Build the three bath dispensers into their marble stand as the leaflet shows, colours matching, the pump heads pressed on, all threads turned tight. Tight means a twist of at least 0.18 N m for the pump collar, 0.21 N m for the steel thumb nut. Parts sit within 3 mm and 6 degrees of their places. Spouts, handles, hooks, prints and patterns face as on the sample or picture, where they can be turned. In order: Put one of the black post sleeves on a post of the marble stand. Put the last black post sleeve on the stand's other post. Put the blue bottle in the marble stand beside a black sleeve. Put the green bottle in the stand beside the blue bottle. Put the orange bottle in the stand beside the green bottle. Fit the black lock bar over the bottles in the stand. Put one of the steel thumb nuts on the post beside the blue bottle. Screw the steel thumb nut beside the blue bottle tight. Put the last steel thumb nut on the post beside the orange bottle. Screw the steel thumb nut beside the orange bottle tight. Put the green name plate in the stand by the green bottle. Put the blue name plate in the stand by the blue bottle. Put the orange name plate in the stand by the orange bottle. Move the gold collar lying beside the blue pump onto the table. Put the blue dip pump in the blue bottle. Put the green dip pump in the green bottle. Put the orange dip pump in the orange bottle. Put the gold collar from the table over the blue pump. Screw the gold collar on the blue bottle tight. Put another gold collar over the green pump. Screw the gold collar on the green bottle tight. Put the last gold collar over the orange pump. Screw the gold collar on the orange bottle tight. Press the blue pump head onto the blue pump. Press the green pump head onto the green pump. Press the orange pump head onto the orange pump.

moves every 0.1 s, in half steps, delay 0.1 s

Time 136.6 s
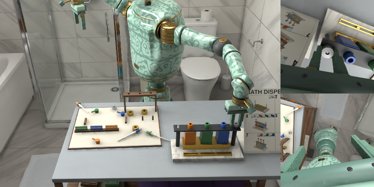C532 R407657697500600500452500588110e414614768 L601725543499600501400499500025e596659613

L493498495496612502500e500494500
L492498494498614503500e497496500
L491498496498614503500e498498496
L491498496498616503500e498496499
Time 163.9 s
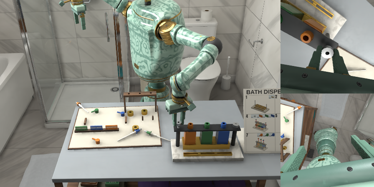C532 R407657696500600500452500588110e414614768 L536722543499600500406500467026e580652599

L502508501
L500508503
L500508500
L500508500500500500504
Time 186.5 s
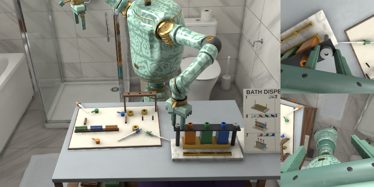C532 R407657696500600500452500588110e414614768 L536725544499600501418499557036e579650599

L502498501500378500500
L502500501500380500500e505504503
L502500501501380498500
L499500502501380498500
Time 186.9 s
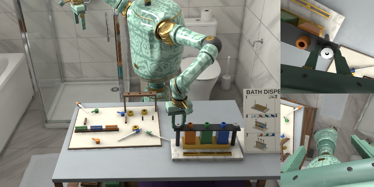C532 R407657696500600500452500588110e414614768 L536725544499600501404499472036e580651599

L500498500501378498500
L500498500501378498500
L500498500501380498500e503508502
L499500502500380500500
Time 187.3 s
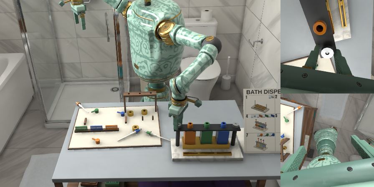C532 R407657696500600500452500588110e414614768 L536725544499600501461500408036e579651599

L499500502500378500500
L502500501503378500500
L502498501503396500484
L500500500500476500500
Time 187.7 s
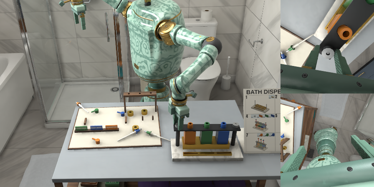C532 R407657696500600500452500588110e414614768 L536725544499600501546501411036e580652599

L499500502499566502500
L500500503499614502500e502500501
L500500503500624500500
L499500502499624502493
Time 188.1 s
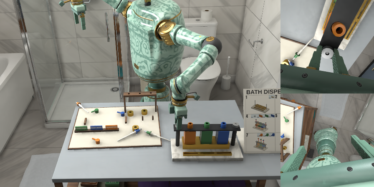C532 R407657696500600500452500588110e414614768 L536725544499600501503501400025e580652599

L499500502499622502504
L499500502499620502500e502502501
L499500502499620502500
L499500502498620503500
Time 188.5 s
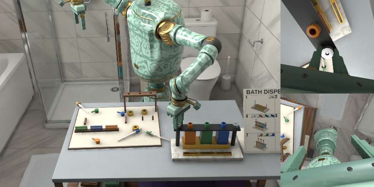C532 R407657696500600500452500588110e414614768 L536725544500600501424500435025e579651599

L499500502498622503500
L497500500498622503500
L497500500498620503500
L497500500498620503500e503500502
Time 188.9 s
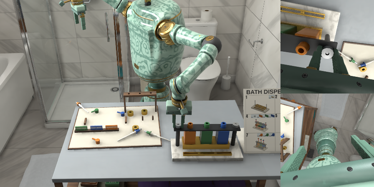C532 R407657696500600500452500588110e414614768 L536726544500600501402500519025e579650599

L497500500500622503500
L497500500500620503500
L497500500499620504500
L496500502499620504500
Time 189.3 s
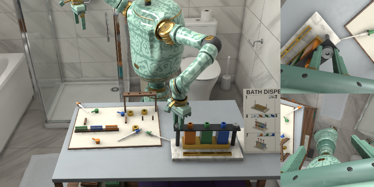C532 R407657696500600500452500588110e414614768 L537726544500600501452499588025e579650599

L496500502500622503500e500502500
L496500502500622503500
L496500502500622503500
L496500502500622503500
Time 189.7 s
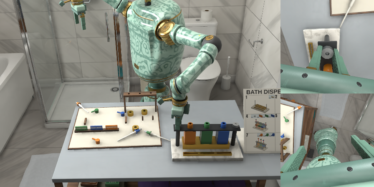C532 R407657696500600500452500588110e414614768 L537726544500600501539500592025e579650599

L496500502500622503500
L496500502500620503500e502502501
L496500502500612503500
L496498502500574503500
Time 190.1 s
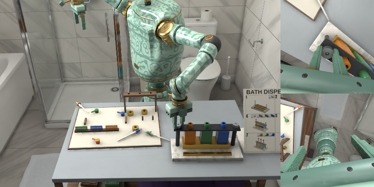C532 R407657696500600500452500588110e414614768 L536726543500600501596500529025e578649598

hold
hold
hold
L499498502500500500500
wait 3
L499498502499452502510
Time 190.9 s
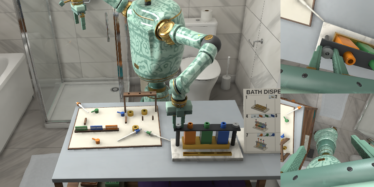C532 R407657696500600500452500588110e414614768 L536726543500600501600500507025e578649598

L498498503498404503500
L499498502499382502500
L500500500500380500500
L500500500502380501500
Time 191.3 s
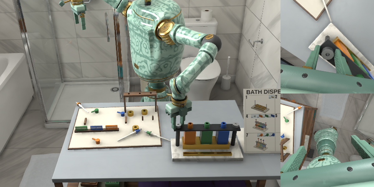C532 R407657696500600500453500588110e414614768 L536726544499600500581501558035e579648599

L500500500502382501500e505506503
L502498501502382501500
L500498500501384498500
L502500501501382498500
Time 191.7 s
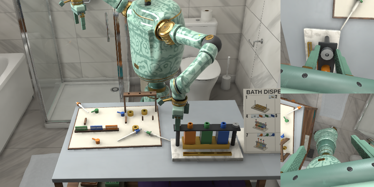C532 R407657696500600500452500588110e414614768 L536726544498600500507500600035e579649599

L502500501500382500500
L502498501502382501500e503508500
L500498500502382501500
L499498502502382501500
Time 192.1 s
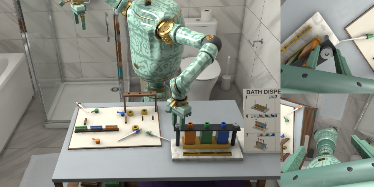C532 R407657696500600500452500588110e414614768 L536726544499600500429499570035e579650599

L499500502501384498500
L500500500501382498500
L500500500500398500485
L502498501500474500500
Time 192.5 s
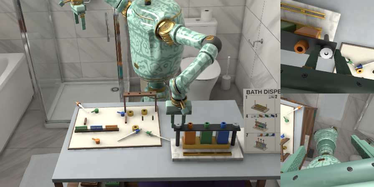C532 R407657696501600500452500588110e414614768 L536726544499600500400499491035e579650599

L497498500499560502500e502504501
L498498499500602500500
L498498499499610502493
L498498499499610502500
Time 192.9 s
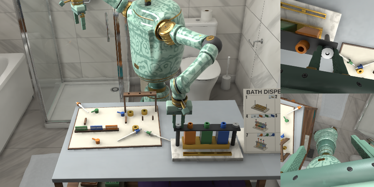C532 R407657696500600500452500588110e414614768 L536726544499600500401499511026e580650599

L497498500499610502500
L496498499499612502500
L496498499498612503500e503500502
L496498499498610503500
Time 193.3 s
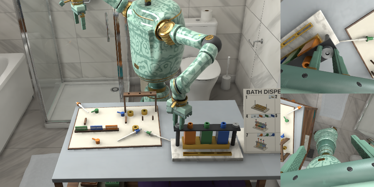C532 R408657696500600500452500588110e414614768 L537726544500600501439499579025e579649599

L494498501499612502500
L494498501499612502500
L494498501499612502500
L494498501499612502500e502502501
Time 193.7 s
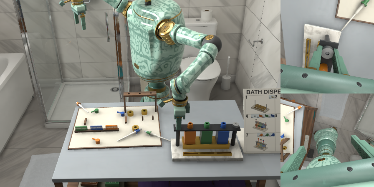C532 R408657696500600500452500588110e414614768 L537726544499600500514500599025e579649599

L496498502498612503500
L495498504498614503500
L495498504499610502500
L495498504499588502500
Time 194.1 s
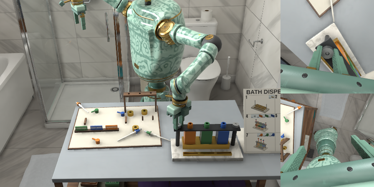C532 R407657696500600500453500588110e414614768 L537726543499600500582501558025e579649599

L495498504499564502500
L496498502499542502500
L498498503500526500500
hold
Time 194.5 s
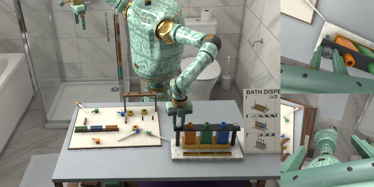C532 R407657696500600500452500588110e414614768 L536726543499600500599501513025e579648598

hold
hold
L498498503500514500490
L498498503500522500500
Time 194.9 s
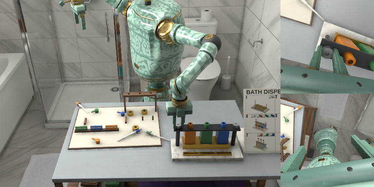C532 R407657696500600500452500588110e414614768 L536726543499600500600501509025e578648598

L498498503499516502500
hold
hold
hold
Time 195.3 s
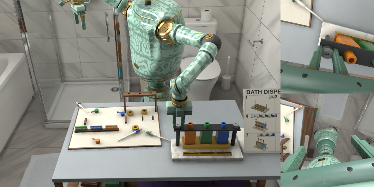C532 R407657696500600500452500588110e414614768 L536726543499600500600501500025e579648599

hold
L498498503500514500500
L498498503500522500500
L498498503500516500500e503506502
hold
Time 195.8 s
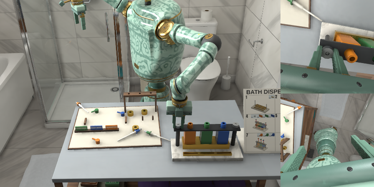C532 R407657696500600500452500588110e414614768 L536726543499600500600501492025e578648598

hold
hold
L498498503500504500512
hold
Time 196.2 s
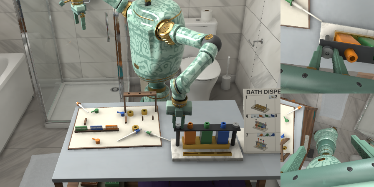C532 R407657696500600500452500588110e414614768 L536726543499600500600501491025e579649599

hold
hold
L502498501
L502484501502498501500
L496468502502496501500
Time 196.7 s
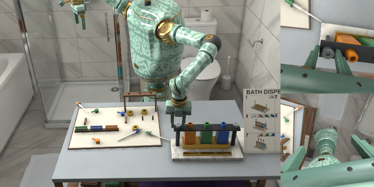C532 R407657696500600500452500588110e414614768 L536726544499600500599501489037e579648599

L475458507500488500500
L452456515500476500484
L425460523500462500500
L404466528500452500500
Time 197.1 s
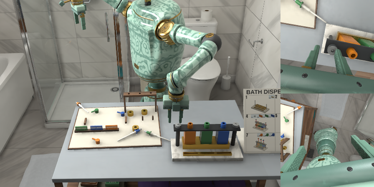C532 R407657696500600500452500588110e414614768 L533719545499600500600501496037e579647599

L395472531501448498500
L393474530501448498500
L393476530500448500500
L392476531500448500500
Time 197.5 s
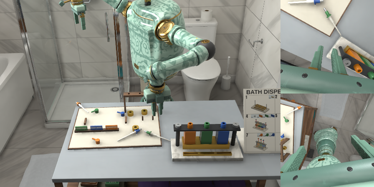C532 R407657696500600500452500588110e414614768 L510711551500600500594500535021e570655593

L394476532500448500500e416548473
L395474531500448500500e409534477
L395474531500448500500e407524483
L394476532500448500500e403510488
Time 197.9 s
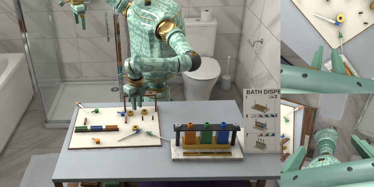C532 R407657696500600500452500588110e414614768 L487706558500600500573500568021e552665587

L394476532500448500500e403494492
L395474531500448500500e408480498
L395474531500448500500e406474504
L395474531499448502500e404470510
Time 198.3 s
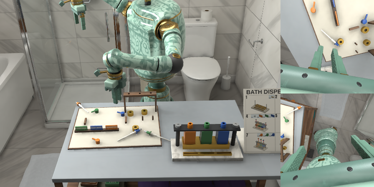C532 R407657696500600500452500588110e414614768 L464701565500600500542500591021e531665585

L398476530499450502500e407468517
L401480528500452500500e408468526
L417488524500460500500e420470526
L432496520499468502500e435480525
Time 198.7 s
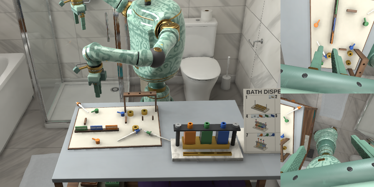C532 R407657696500600500452500588110e414614768 L443696571501600501506499600021e511658589

L457504511499480502500
L478510507
L492510504500498503500
hold
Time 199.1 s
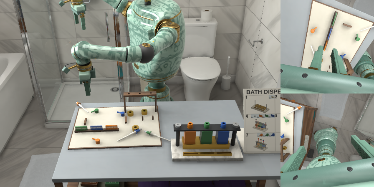C532 R407657696500600500452500588110e414614768 L432696574500600500490500600021e500655593

L500500500500500500500
hold
hold
hold
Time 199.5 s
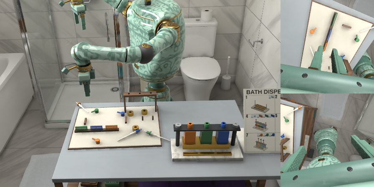C532 R407657696500600500452500588110e414614768 L432697574500600500490500599021e500656594

hold
L503498500
L504498501
hold
L503500500
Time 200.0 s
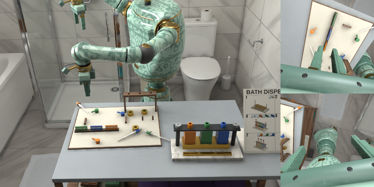C532 R407657696501600500452500588110e414614768 L432696574500600500490500599021e501656593

hold
hold
B497502496
B489507487
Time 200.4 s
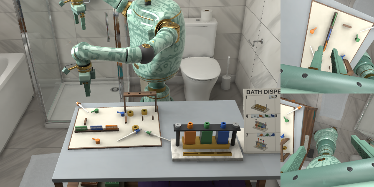C532 R407657696501600500453500588110e414614768 L432697574500600500490500599021e501656593

B479514476
B474517471
B477515474
B487509485
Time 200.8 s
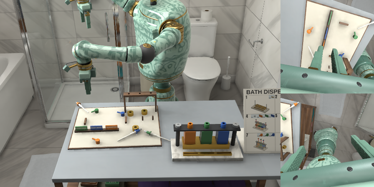C532 R417657703500600500459500591110e425614773 L433696580500600500497500600021e502656594

hold
hold
hold
hold
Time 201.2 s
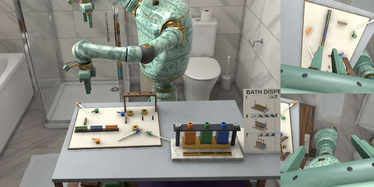C532 R417657704501600500460500592110e431614775 L432697580500600500499500600021e502656594

hold
hold
hold
hold
